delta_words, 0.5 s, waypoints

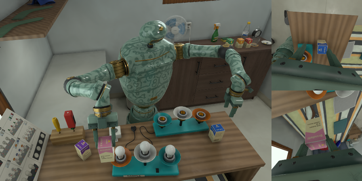R -139 610 451, 4 86 -50, 100 1 10, 54. L 511 753 770, -1 100 -1, -3 -1 -100, 70. Base. Camera 949, -2 61 79, 100 3 0

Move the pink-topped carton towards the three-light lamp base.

R right 191 up 3 away 56 cw 2 close 3 L right 0 B500500500
